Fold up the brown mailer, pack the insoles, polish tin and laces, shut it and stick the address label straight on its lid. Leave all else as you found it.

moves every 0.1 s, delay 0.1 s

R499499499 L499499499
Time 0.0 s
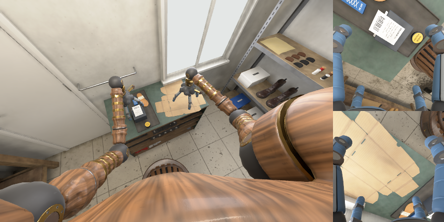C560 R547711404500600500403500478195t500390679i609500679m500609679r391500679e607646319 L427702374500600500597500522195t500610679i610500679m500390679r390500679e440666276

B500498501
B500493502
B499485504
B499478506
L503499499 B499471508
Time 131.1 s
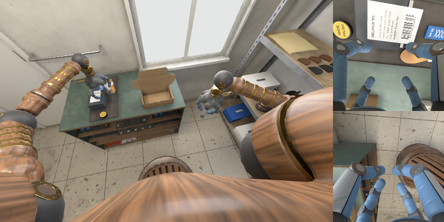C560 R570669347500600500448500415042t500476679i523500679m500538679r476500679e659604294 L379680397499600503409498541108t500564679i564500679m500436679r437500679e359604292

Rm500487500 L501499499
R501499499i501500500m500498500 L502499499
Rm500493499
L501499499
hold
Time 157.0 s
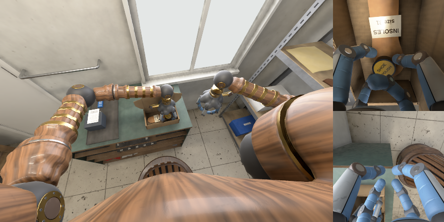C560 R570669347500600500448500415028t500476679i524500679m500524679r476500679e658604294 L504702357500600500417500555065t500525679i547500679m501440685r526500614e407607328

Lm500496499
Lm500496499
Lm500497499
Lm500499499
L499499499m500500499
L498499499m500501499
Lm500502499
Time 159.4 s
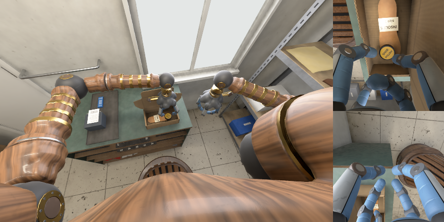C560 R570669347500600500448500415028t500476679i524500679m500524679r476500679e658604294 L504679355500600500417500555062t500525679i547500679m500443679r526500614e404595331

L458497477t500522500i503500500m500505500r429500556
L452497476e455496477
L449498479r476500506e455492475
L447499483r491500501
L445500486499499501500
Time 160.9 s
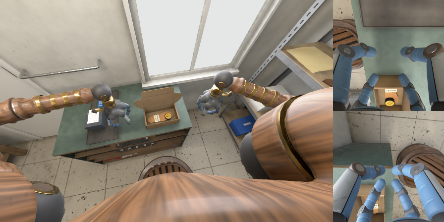C560 R570669348500600500448500415028t500476679i524500679m500524679r476500679e659604294 L426678336501600500416500554079t500550679i549500679m500450679r451500679e343582278

L453501520e493492485
L453501525500499501500e496493492
L453500530e498495497
L453500535e501496504
L454501538e503500508
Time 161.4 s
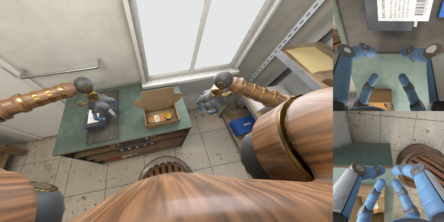C560 R570669348500600500448500415028t500476679i524500679m500524679r476500679e659604294 L400679349500600500415501553079t500550679i549500679m500450679r451500679e339578270

L455501542e506500515
L456501546e509503520
L456501550501499501500e513504527
L458502551e517506532
L464501548e519506533
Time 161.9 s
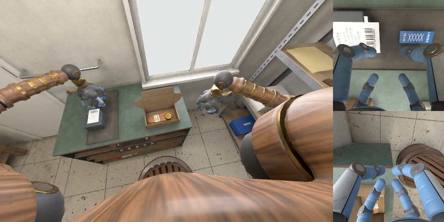C560 R570669348500600500448500415028t500476679i524500679m500524679r476500679e659604294 L372680376501600499415501552079t500550679i549500679m500450679r451500679e345579282

L472500540e519507531
L485499523e513506520
L496500507e505501506
hold
L501499498
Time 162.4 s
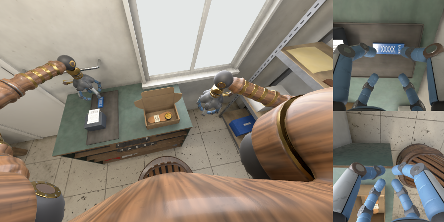C560 R570669347500600500448500415028t500476679i524500679m500524679r476500679e659604294 L362680390500600500415500552079t500550679i549500679m500450679r451500679e350580290

hold
hold
hold
L501500500
hold
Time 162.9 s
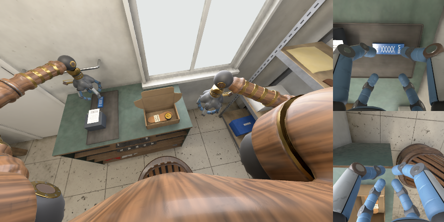C560 R570669347500600500448500415028t500476679i524500679m500524679r476500679e659604294 L362680390500600500415500552079t500550679i549500679m500450679r451500679e350580290

L501499499
hold
hold
L500516499
L500532498
L500541498500501500500
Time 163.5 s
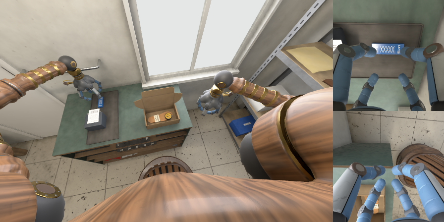C560 R570669348500600500448500415028t500476679i524500679m500524679r476500679e659604294 L362683390500600500415500552079t500550679i549500679m500450679r451500679e350582291

L499540499e511522507
L500535499e511519508
L500526499e510516507
L501516499
L500508499
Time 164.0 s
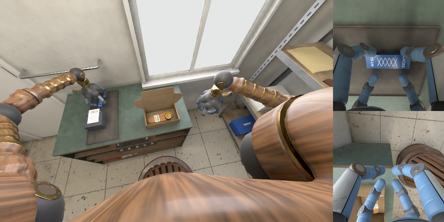C560 R570669347500600500448500415028t500476679i524500679m500524679r476500679e659604294 L362703390500600499415500553079t500550679i549500679m500450679r451500679e355593293

L500503498
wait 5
Lm500499500
hold
hold
Lt500494500i495500500m500505500r505500500
hold
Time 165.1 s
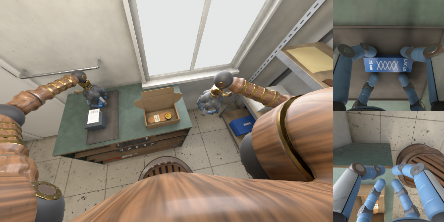C560 R570669347500600500448500415028t500476679i524500679m500524679r476500679e659604294 L362705390500600500415500553080t500549679i549500679m500450679r451500679e356595293

Lt500494500i495500500m500505500
L499499499t500494500i495500500m500505500r505500500
Lt500494500i495500500m500505500r505500500
Lt500494500i495500500m500505500
Lt500494500i495500500m500505500r505500500
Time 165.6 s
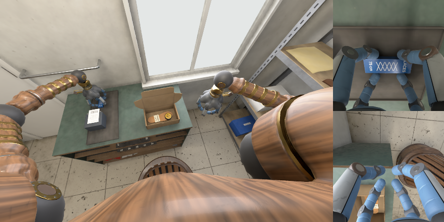C560 R570669347500600500448500415028t500476679i524500679m500524679r476500679e659604294 L362705390500600500415500553062t500540679i542500679m500458679r458500679e356595293

Lt500500499i495500500m500501500r499500500
Lt500496498i496500498m500505498r505500498
Lt500492497i490500496m500511496r511501496
Lt500487495i485499493m501517493r518501493
hold
Lm503513495r514505495
Li490494496m506511496r512508496
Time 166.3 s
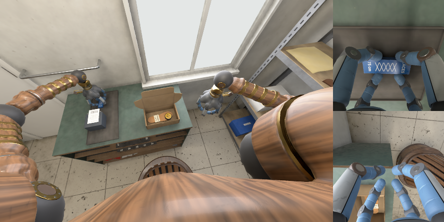C560 R570669347500600500448500415028t500476679i524500679m500524679r476500679e659604294 L362705390500600500415500553051t500535678i534503677m497464677r463495677e356595293

Li491493497r511510496
Li491492497m507510496r511511496
hold
L501496499i491491496m508510496r511512495
L501491499
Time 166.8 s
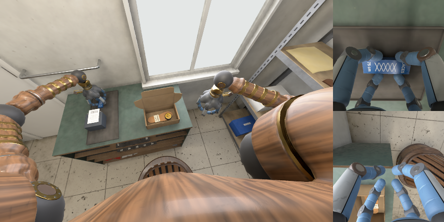C560 R570669347500600500448500415028t500476679i524500679m500524679r476500679e659604294 L362705390500600500415500553050t500535678i534503677m496465677r464496677e356595293

L500479499i491490496m509510496r512513495
L500466499e493482498
L503454498e491474498
L511447495i491489496m510510496e490471495
L522455490500497499500e491476494
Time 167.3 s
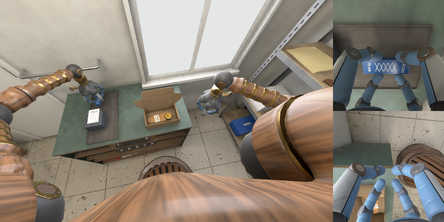C560 R570669347500600500448500415028t500476679i524500679m500524679r476500679e659604294 L363691389499600500415499553050t500535678i534503677m496465677r463496677e352586291

L533475483500490499500e493487493
L540491476499485499500m512511495e495494494
L544498470499483499500
L546498465499481499500
L548499461499481499500
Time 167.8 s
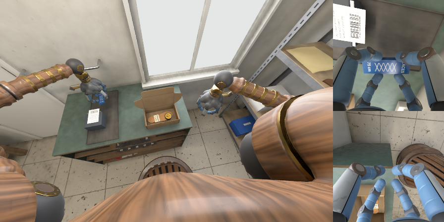C560 R570669347500600500448500415028t500476679i524500679m500524679r476500679e659604294 L381678379500600501406499535051t500535678i534502677m497464677r463496677e346578285

L549499458499481500500e496502492
L550499456499481500500e498504495
L551499456499481499500e499510495
L552500457499481499500e502512500
L553500460499481499500e506515506
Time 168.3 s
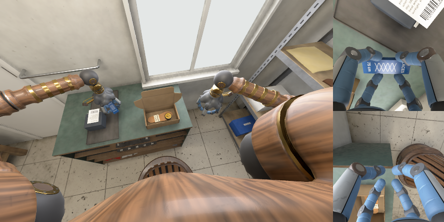C560 R570669348500600500448500415028t500476679i524500679m500524679r476500679e659604294 L408678357499600501400499499051t500535678i534502677m497464677r463496677e344580279

L554500463499481499500e509518511
L553500468499481499500e513520516
L552500473499481499500
L551500481500481500500
L551500489500481500500
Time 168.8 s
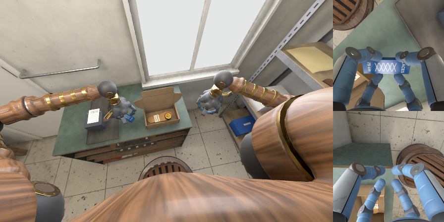C560 R570669348500600500448500415028t500476679i524500679m500524679r476500679e659604294 L437678339500600500407500463051t500535678i534502677m497464677r463496677e349590286

L551500498499481499500
L551500505499481499500e537522535
L552501510500480500500e541519537
L554502513500480500500e545520535
L551503513500481499500e545519530
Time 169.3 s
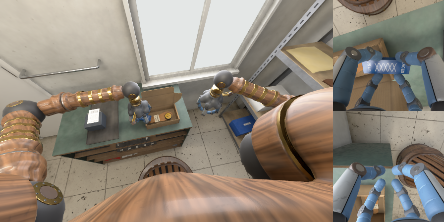C560 R570669348500600500448500415028t500476679i524500679m500524679r476500679e659604294 L465678339500600500427499432051t500535678i534502677m497464677r463496677e368602304

L545503513501483499500e540515524
L531501510501488499500
L513500504
Lt499490496
Lt499490496
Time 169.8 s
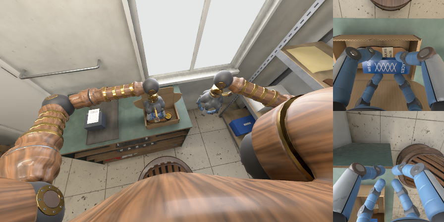C560 R569669347500600500448500415028t500476679i524500679m500524679r476500679e658604294 L485680345500600499447499415051t500535678i534502677m497464677r463496677e385609315

Lt499490496
Lt499491496
L499501500t499491496
L498513501t499490496
L497526503t499490496
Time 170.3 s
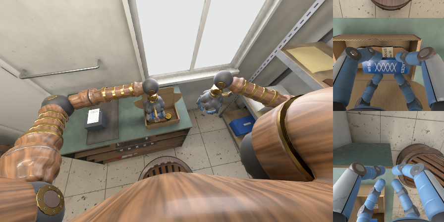C560 R570669348500600500448500415028t500476679i524500679m500524679r476500679e659604294 L485680346500600500447500416051t500535678i534502677m497464677r463496677e385609315

L497534505t499490496
L497535506t499491496e505512496
L498531506501500500500t499491496e505509498
L498524505t499490496
L498517504t499490496
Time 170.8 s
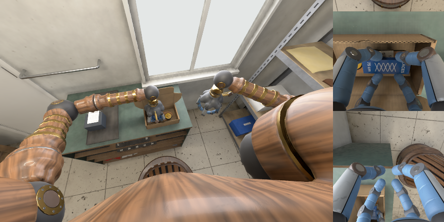C560 R570669347500600500448500415028t500476679i524500679m500524679r476500679e659604294 L484698349500600499447500415051t500535678i534502677m497464677r463496677e387617312

L499511503t499490496
Lt499491496
L499500499t499491496
L499499499t499490496
Lt499490496
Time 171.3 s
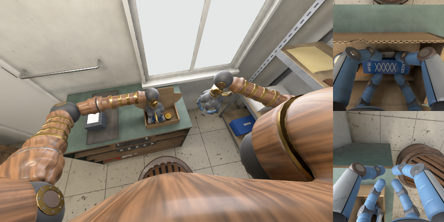C560 R570669347500600500448500415028t500476679i524500679m500524679r476500679e659604294 L483703350500600500446500416051t500535678i534502677m497464677r463496677e388618312

Lt499493497i493492497m508509496r509504496
Lt500498499i498497499m503503499r503503499
Lt500501500i501500500m500499500r499500500
Lt500502500i501500500m500499500r498502500
Lt500502500i502499500m501498500r498502500
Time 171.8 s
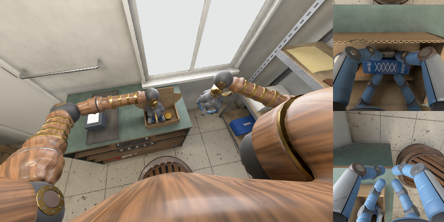C560 R570669348500600500448500415028t500476679i524500679m500524679r476500679e659604294 L483703351500600500447500416053t500536678i535503677m496463678r462494677e388618312

Lt500502500i502499500m501498500r498502500
Lt500503500i504499500m501497500r497501500
Lt500503500i504499500m501497500r497501500
Li502499500
Lt500503500i502499500m501499500r499502500
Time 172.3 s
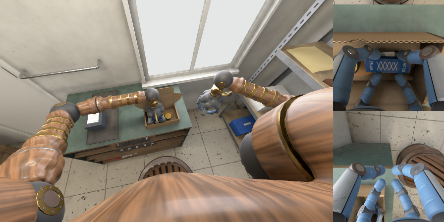C560 R570669348500600500448500415028t500476679i524500679m500524679r476500679e659604294 L483703351500600500447500416062t500540678i540502677m497459678r458496678e388618312

Li502499501m502499501r500502501
Li503498501m502499501r499503501
L499498499t500501501m502498501
L500490496i502499501
L501481493
L501470491
L501461490e497484507
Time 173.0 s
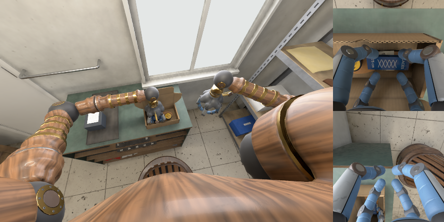C560 R570669347500600500448500415028t500476679i524500679m500524679r476500679e659604294 L484697349500600500447500415066t500543679i543500679m500457679r457499678e387617312

L501456492e497480509
L501459494e498482509
L500475496
L499491498
hold
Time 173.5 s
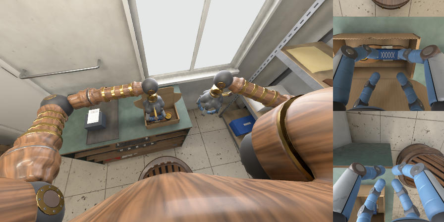C560 R570669348500600500448500415028t500476679i524500679m500524679r476500679e659604294 L484679346500600500447501416067t500543679i543500679m500457679r457500678e385609315

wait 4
L499500499
hold
hold
hold
B497498500
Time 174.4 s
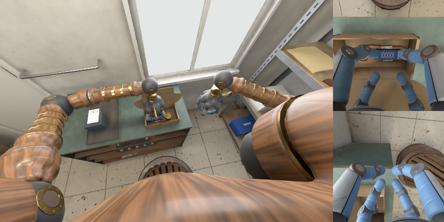C560 R570669348500600500448500415028t500476679i524500679m500524679r476500679e659604294 L484679346500600500447500415067t500543679i543500679m500457679r457500678e385609315

B488493500
B475487500
B462480501
B453475501
B449473500
